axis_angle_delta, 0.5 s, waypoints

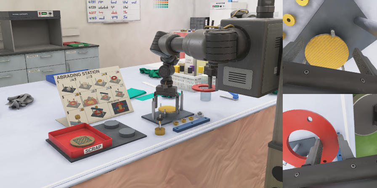R 407 -212 173, 0 0 -100, -100 6 0, 35. L 575 -12 69, 0 0 -100, 90 44 0, 110. Base. Camera -500 1137 596, 72 -64 -28, -67 -74 -2

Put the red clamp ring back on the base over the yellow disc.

right position: 0.1 0.2 0.1; rotation: -0.20 -0.98 0.00 0.3; gripper: 2.3
left position: -0.5 2.2 10.3
base: 0.0 0.0 0.0
